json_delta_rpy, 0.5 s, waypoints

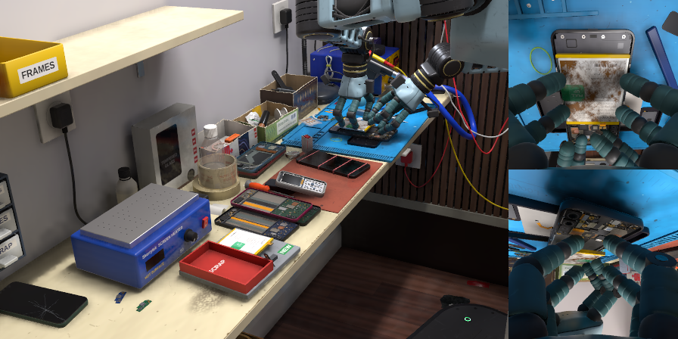R 379 -27 44, 54 47 -70, -65 76 0, 18, tips 19 -16 130, 19 18 131, -19 18 131, -19 -18 131. L 442 -15 28, 1 0 -100, 24 -97 0, 46, tips 19 30 114, 19 -31 115, -19 -31 115, -19 31 115. Base. Camera -528 1255 645, 66 -62 -42, -70 -71 -5

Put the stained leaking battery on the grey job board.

{"right": {"position": {"x": -0.3, "y": -0.3, "z": -10.8}, "rotation": {"roll": -0.3, "pitch": 0.5, "yaw": -0.1}, "grip": 0.26, "thumb": {"thumb_x": 1.5, "thumb_y": -3.4, "thumb_z": 1.5}, "index": {"index_x": 0.0, "index_y": 6.9, "index_z": 1.6}, "middle": {"middle_x": 0.0, "middle_y": 0.0, "middle_z": 0.1}, "ring": {"ring_x": 0.0, "ring_y": 0.0, "ring_z": 0.1}}, "left": {"position": {"x": 29.7, "y": 7.4, "z": 32.9}, "rotation": {"roll": -0.4, "pitch": 0.4, "yaw": 0.5}, "grip": 0.28, "thumb": {"thumb_x": 0.0, "thumb_y": -18.9, "thumb_z": -9.9}, "index": {"index_x": 0.0, "index_y": 28.0, "index_z": -16.0}, "middle": {"middle_x": 0.0, "middle_y": 28.0, "middle_z": -16.3}, "ring": {"ring_x": 0.0, "ring_y": -27.8, "ring_z": -16.1}}, "base": {"forward": -0.1, "left": 0.0, "turn_left": 0.0}}
